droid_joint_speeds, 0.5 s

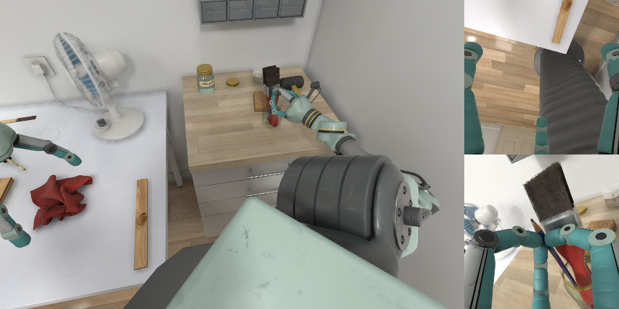R joints 145 139 -136 83 -24 28 -148, 341 -718 151, 97 -25 4, -8 -47 -88, 3, tips 0 -9 133, 11 6 132, -7 3 133. L joints 104 8 -86 91 -116 118 -44, 451 -41 306, 0 0 -100, 0 -100 0, 142, tips 0 82 147, 71 -41 147, -71 -41 147. Torso joints 466. Camera 68 -68 628, 37 -54 -76, -82 -57 0

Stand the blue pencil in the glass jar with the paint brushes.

[0.00, 0.00, 0.00, 0.00, 0.00, 0.00, 0.00, 0.82, 0.000, -0.035, 0.006, 0.027, 0.017, 0.007, -0.037, 0.021, 0.009, 0.00, 0.00, 0.00, 0.00, 0.00, 0.00, 0.00, 0.00, 0.000, 0.000, 0.000, 0.000, 0.000, 0.000, 0.000, 0.000, 0.000, 0.000]
